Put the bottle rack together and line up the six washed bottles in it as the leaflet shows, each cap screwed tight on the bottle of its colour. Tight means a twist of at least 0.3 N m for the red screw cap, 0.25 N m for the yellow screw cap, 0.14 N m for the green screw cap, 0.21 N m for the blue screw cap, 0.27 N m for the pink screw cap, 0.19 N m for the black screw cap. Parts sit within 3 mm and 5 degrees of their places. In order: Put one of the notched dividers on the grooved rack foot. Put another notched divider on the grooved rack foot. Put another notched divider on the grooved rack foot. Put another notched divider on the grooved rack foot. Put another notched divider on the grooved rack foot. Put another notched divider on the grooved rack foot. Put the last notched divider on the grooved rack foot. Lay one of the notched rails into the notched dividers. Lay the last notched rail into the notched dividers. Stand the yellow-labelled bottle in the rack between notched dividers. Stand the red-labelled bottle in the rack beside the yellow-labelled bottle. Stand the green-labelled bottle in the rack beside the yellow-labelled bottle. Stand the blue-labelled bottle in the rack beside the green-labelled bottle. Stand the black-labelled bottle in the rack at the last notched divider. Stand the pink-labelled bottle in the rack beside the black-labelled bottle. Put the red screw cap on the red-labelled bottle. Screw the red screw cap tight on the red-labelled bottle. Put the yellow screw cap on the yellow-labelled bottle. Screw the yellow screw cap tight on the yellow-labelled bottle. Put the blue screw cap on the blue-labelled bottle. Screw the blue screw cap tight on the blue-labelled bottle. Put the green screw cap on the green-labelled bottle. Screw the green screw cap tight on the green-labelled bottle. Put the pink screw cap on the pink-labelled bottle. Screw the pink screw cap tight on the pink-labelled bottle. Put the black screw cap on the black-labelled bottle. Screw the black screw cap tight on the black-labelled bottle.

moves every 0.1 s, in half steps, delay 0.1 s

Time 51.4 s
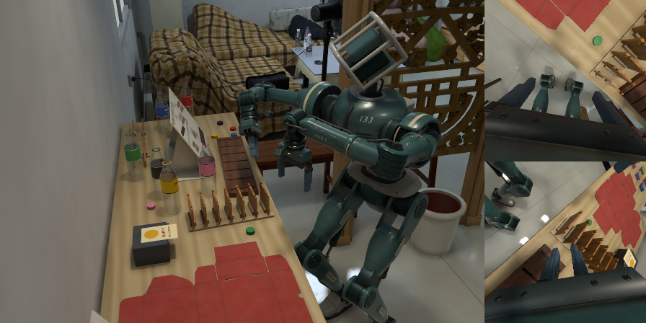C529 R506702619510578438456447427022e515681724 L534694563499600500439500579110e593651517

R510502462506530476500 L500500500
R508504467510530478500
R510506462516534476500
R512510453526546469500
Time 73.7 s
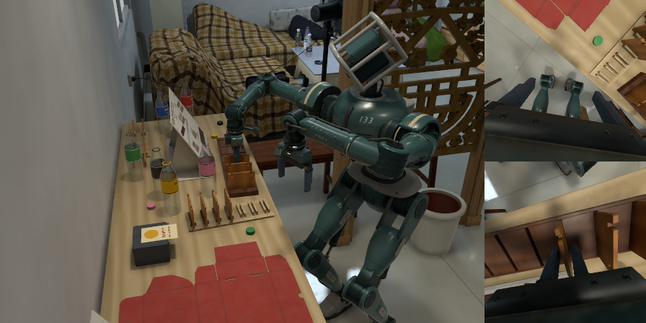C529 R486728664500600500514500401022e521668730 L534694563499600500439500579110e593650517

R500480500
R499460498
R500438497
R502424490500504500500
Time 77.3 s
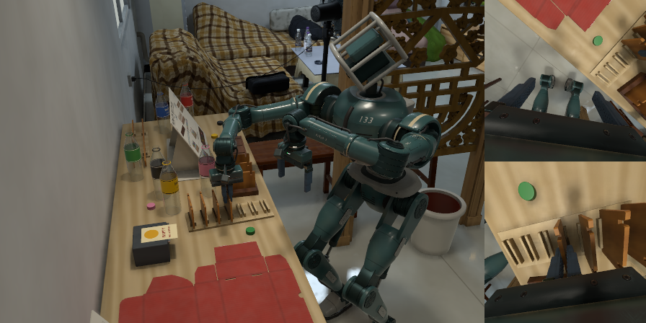C529 R479727589500600500403500475006e491678663 L534694563499600500439500579110e593650517

hold
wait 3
R500480500
R500458503
R505434517500506500500
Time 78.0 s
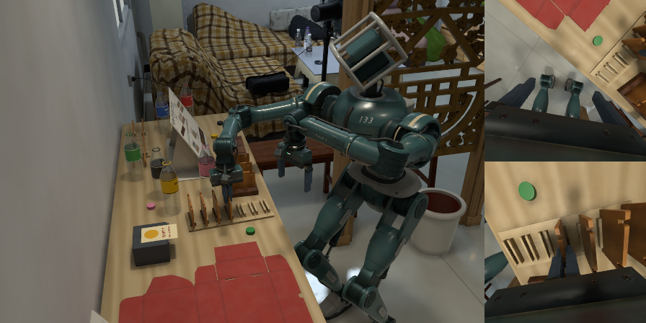C529 R479723589500600500403500475005e491676663 L534694563499600500439500579110e593650517

R507420539500514500500
R511416562500528500500
R516422576500542500500e500462569 Le498500501
R517430586502550499500e506454583
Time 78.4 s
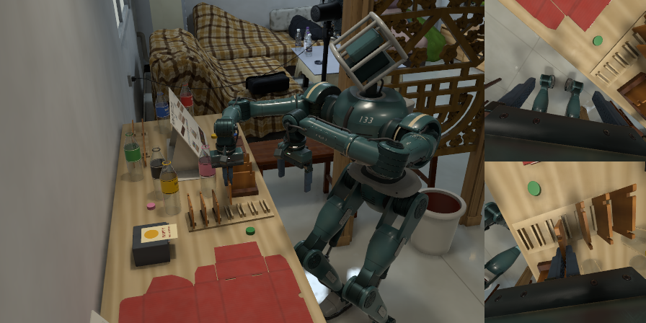C529 R481709598499600499401499490005e490669674 L534694563499600500439500579110e593650517

R517434592500552497500e511456583
R513440597500552497500e518464588
R509446598502552499500e525466590
R505452602502552499500
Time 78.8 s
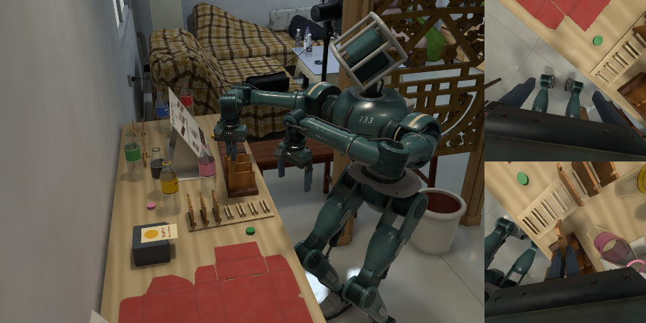C529 R484694620500600499405500532005e494661692 L534694563500600500439500579110e593650517

R500460606502552499500
R494474612502552499500
R491488611502554499500
R493510610500554500500
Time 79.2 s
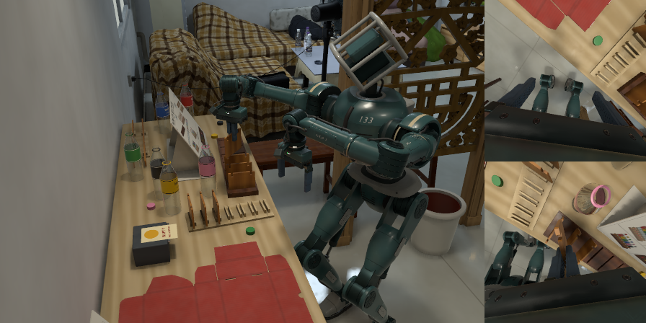C529 R484688640500600499421500561005e503662710 L534694563499600500439500579110e593650517

R494530609500552500500
R497548603502552499500
R499560596502552499500
R500570588502552499500
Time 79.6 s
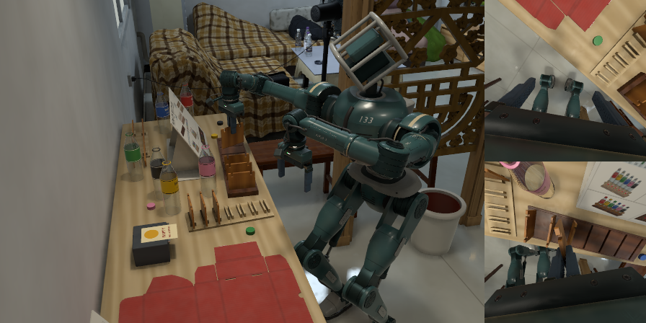C529 R483697665500600499454501589005e517667727 L534694563499600500439500579110e593650517

R500574582502550499500
R499580572501542502500
R499582559501532502500
R500568537500518500500
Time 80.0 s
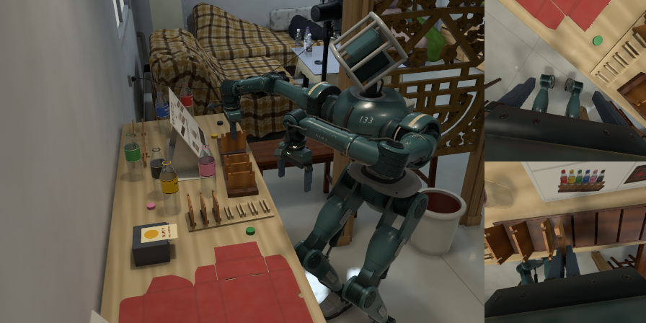C529 R483712679500600500481500598005e531669737 L534694563499600500439500579110e593650517

R500548516500506500500
R500526503
hold
hold
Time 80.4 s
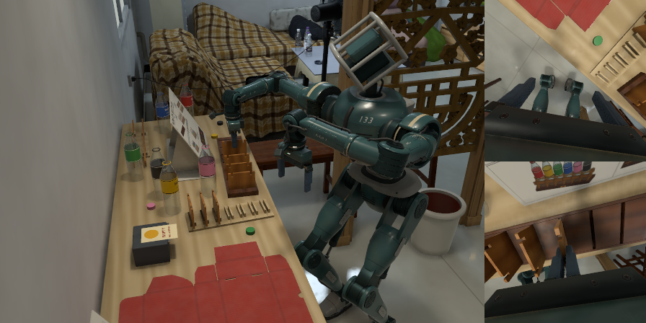C529 R483721682500600500486500599005e533669738 L534694563499600500439500579110e593650517

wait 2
R499510498
R500520497501500502500
R500522500
R500520500
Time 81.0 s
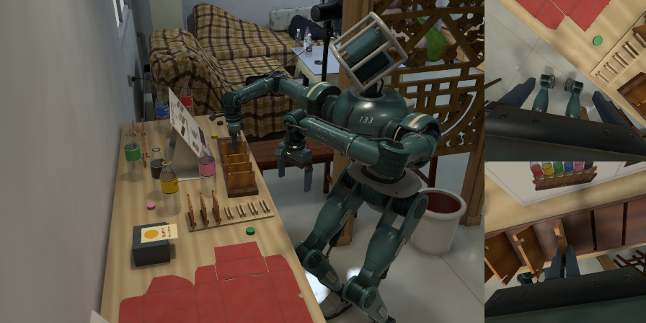C529 R483724682500600500486499599005e533669738 L534694563499600500439500579110e593650517

R500522500
R500524500
R500516500
hold
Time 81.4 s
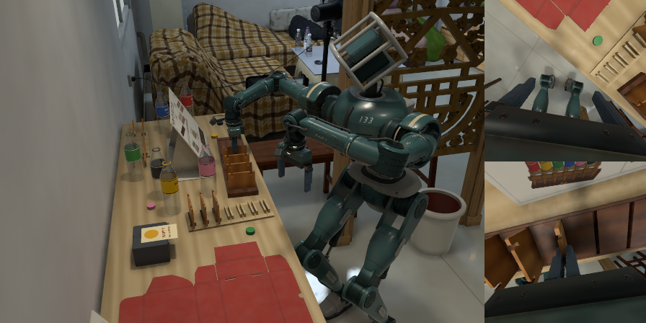C529 R483728682500600500486500599005e533668738 L534694563499600500439500579110e593650517

hold
R500504500500500500517
hold
hold
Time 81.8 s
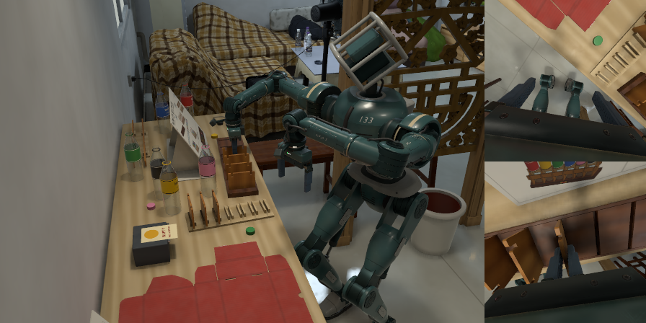C529 R483728682500600500486500599020e533669738 L534694563499600500439500579110e593650517

hold
R500496500
R500480500e503506503
R500460500e501506502
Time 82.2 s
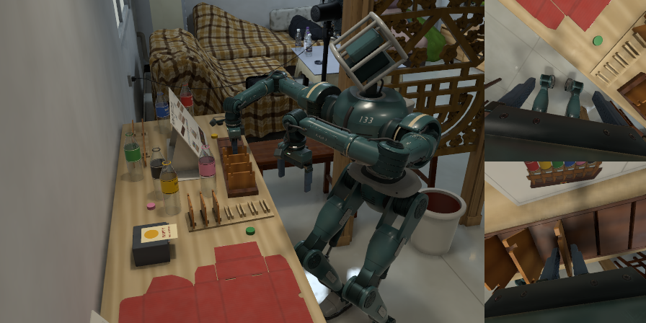C529 R483725682499600500486500599022e533669738 L534694563500600500439500579110e593650517

R502440499e499506498
R502428490500498500500
R503436460500484500500
R505452429500470500500
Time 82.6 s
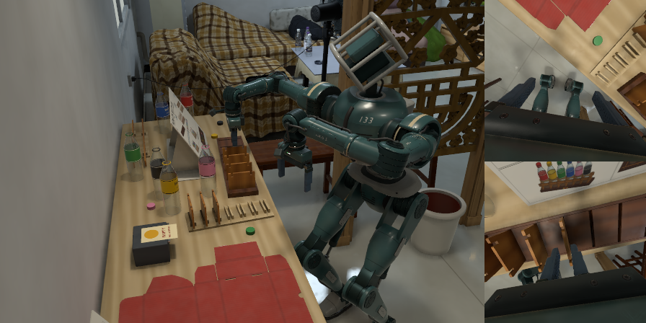C529 R484712677499600500479500598022e530669737 L534694563499600500439500579110e593650517

R505472405501458502500
R506486394501448504500
R507494390502444506500
R505496390502444506500
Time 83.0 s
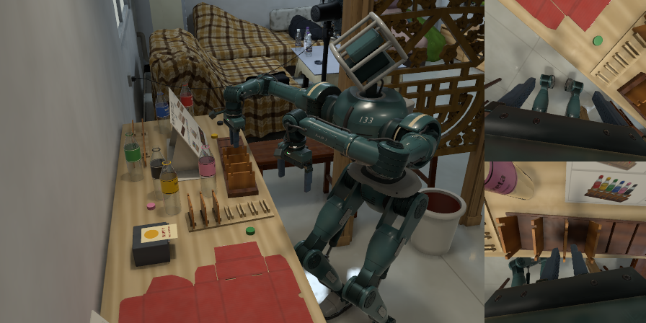C529 R485709657496600501449497586022e515668725 L534694563499600500439500579110e593650517

R505496390503444503500e430488417
R503498388501444502500
R502500390501444502500
R500502388503444500500
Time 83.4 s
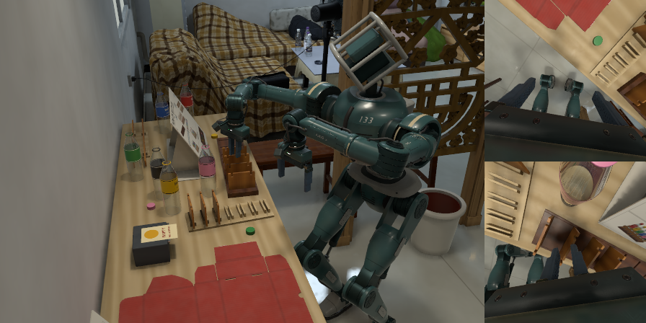C529 R485709631494600501416494553022e500666707 L534694563499600500439500579110e593650517

R492498390503446497500
R482496391502446496500
R472494395500444494500
R463492397499444496500
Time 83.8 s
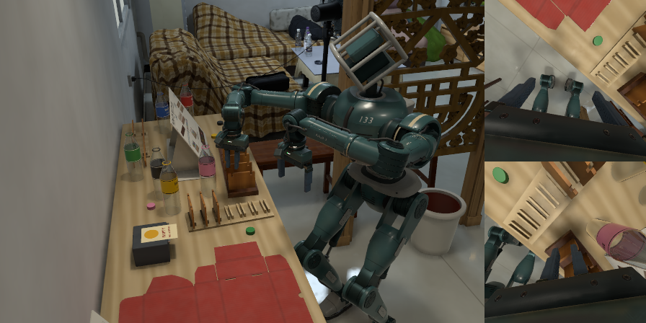C529 R482708611497600501402496521022e492665684 L534694563499600500439500579110e593650517

R454492402499444496500
R448494407499446496500
R449506417499456496500
R456522432499468498500
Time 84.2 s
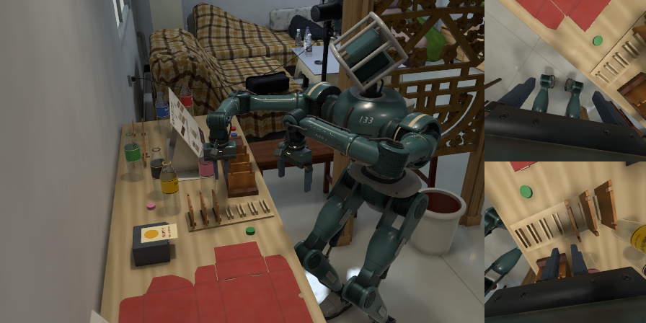C529 R470708589500600501402501480022e491664663 L534694563499600500439500579110e593650517

R471534461497482500500
R485536486498494501500
R494522500
hold
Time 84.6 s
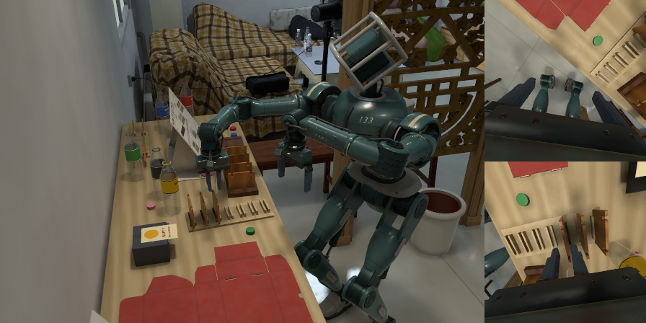C529 R468713586500600500403500475022e491667657 L534694563499600500439500579110e593650517

R498500501
hold
hold
hold
R500516500
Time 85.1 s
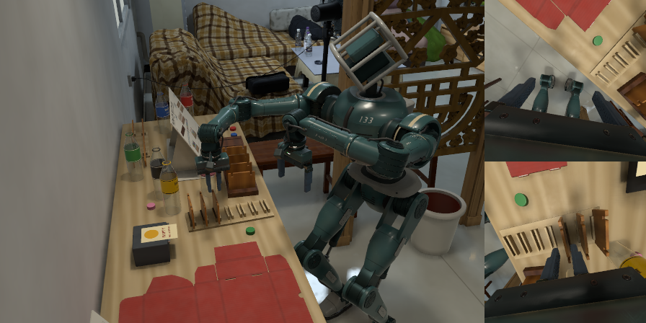C529 R468713586500600500403500475022e491667657 L534694563499600500439500579110e593650517

R500534500e500504503
R498548501e498514504
R498552501501502502500
R501550502
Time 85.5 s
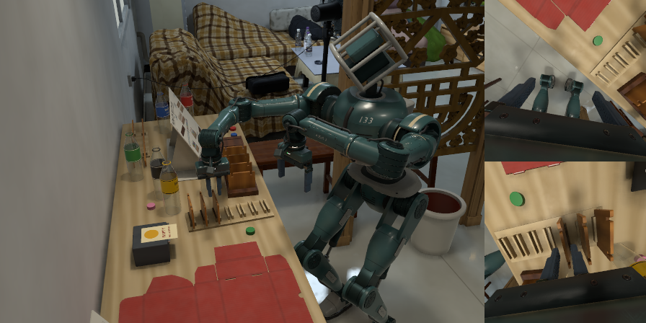C529 R468722586500600500403500476022e491670657 L534694563499600500439500579110e593650517

R500538500500500500500
R500520500
hold
hold
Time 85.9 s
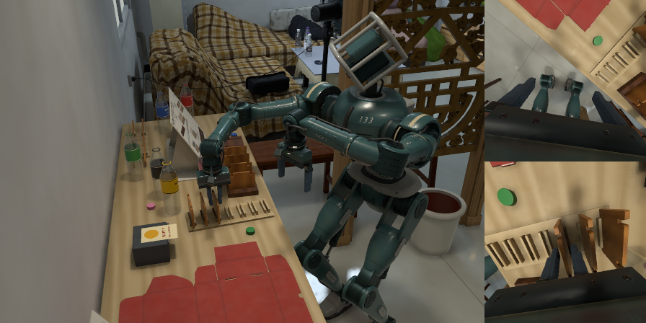C529 R468727586500600501403500476022e491672658 L534694563499600500439500579110e593650517

R500500500500500500478
hold
hold
hold
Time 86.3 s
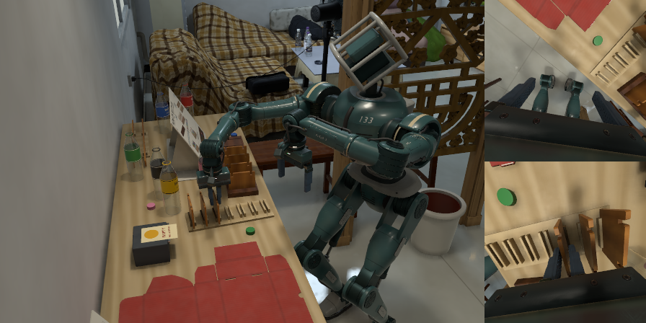C529 R468727586500600501403500476006e491672658 L534694563499600500439500579110e593650517

hold
hold
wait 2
R500482500
R501460502
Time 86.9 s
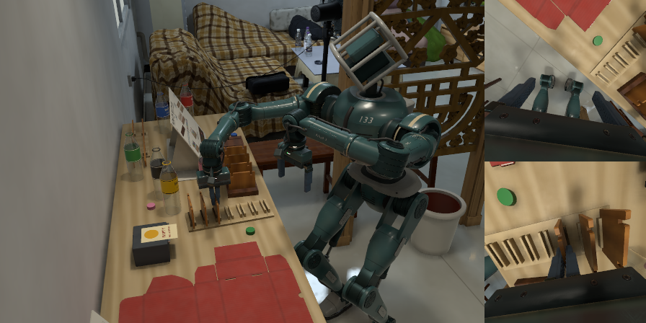C529 R468725586500600500403500476005e491672658 L534694563500600500439500579110e593650517

R503432513498506501500
R511418530498512501500
R518418554497524500500
R525430571494534500500
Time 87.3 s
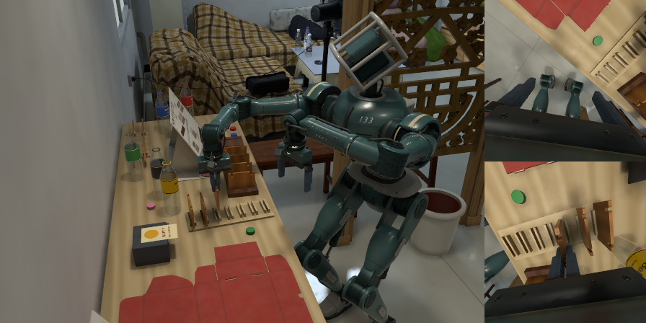C529 R470711592499600499401499485005e490665665 L534694563499600500439500579110e593650517

R528444584493540501500
R531452590492542499500
R532458594490544498500
R530464598492544497500
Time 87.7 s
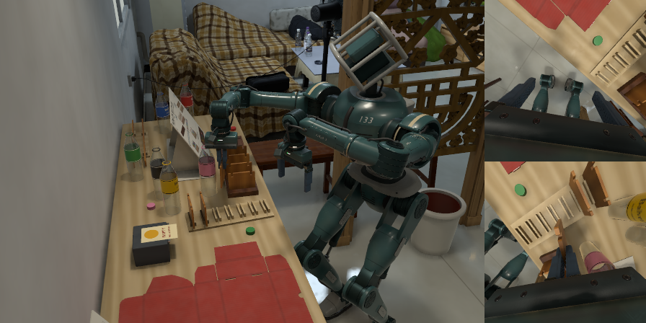C529 R477699613497600492402498519005e493663686 L534694563499600500439500579110e593650517

R526470600492544497500
R523476602492542497500
R513486606495542497500
R504498608498544494500
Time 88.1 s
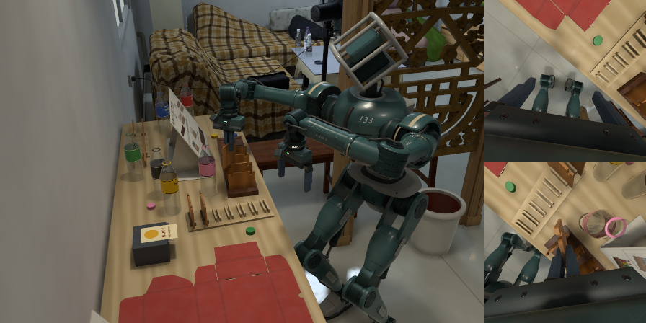C529 R481695632495599488410501544005e501664708 L534694563499600500439500579110e593650517

R496508607499544493500
R491516609499544493500
R491516609502542493500
R493514610505542493500
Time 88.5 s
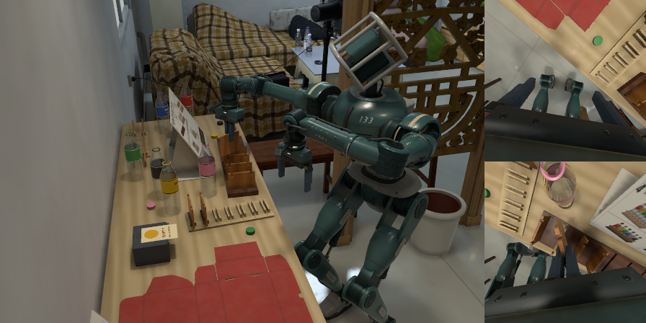C529 R480697655497599488429506570005e514667725 L534694563499600500439500579110e593650517

R498512610508542493500
R500510612509544495500
R501512611509544495500e560514541 Le500500500
R503516609509542495500
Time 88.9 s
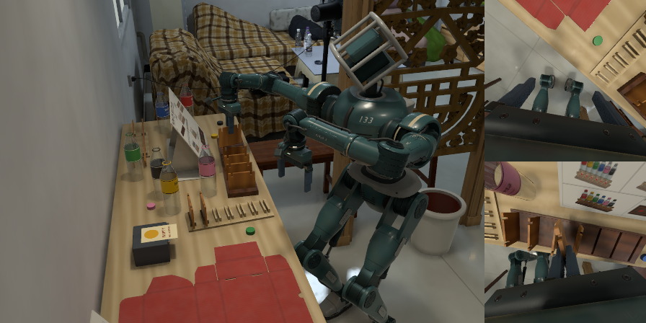C529 R480700678498600494455504589005e528669735 L534694563499600500439500579110e593650517

R502530602507542496500
R502548594507540496500
R501568571506532498500
R501578547504522499500
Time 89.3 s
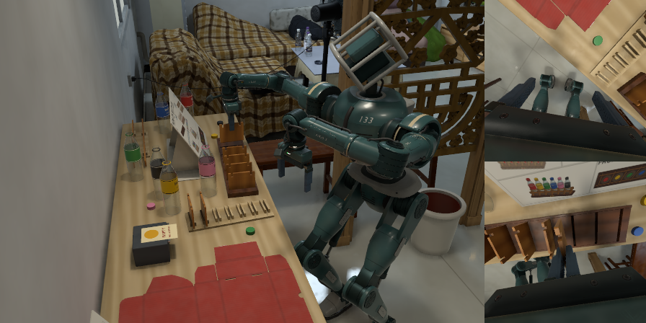C529 R481712699500600499484501599005e540670741 L534694563499600500439500579110e593650517

R501568523e521504506
R501548507
R499524498500500500500
R500508500
